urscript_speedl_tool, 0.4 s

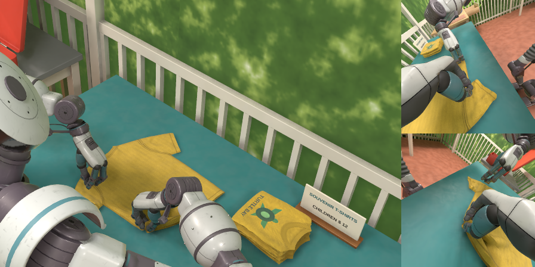R -83 1395 1129, 0 100 0, -83 0 55, 4, tips 22 49 150, 30 72 153, 6 75 153. L -283 1340 1256, -12 98 -14, -86 -3 52, 0, tips 20 -51 152, 29 -64 155, 6 -62 153. Base. Camera 1414, 4 66 75, 100 -6 0

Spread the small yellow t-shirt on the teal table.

speedl(in_tool([0.000, 0.005, -0.003, 0.00, 0.00, 0.00]), a=5) # right
rq_move(255) # right
set_thumb([0.005, 0.036, -0.014]) # right
set_index([0.000, -0.026, -0.010]) # right
set_middle([0.000, -0.017, -0.007]) # right
speedl(in_tool([0.000, 0.000, 0.000, 0.00, 0.00, 0.00]), a=5) # left
rq_move(254) # left
set_thumb([-0.001, 0.021, 0.004]) # left
set_index([0.001, -0.015, 0.005]) # left
set_middle([0.000, -0.005, 0.002]) # left
set_base([0.000, 0.000, 0.000])
